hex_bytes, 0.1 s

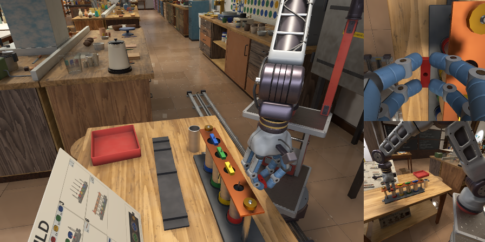R 195 423 459, 0 100 0, -98 0 -19, 7, tips 18 -9 147, 18 14 146, -18 12 146, -18 -11 146. Base. Camera 572, -1 48 88, 100 2 0

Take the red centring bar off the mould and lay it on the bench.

80178D8EC7FD7FF7E6FFF800800800800800800800800800800800800800800800
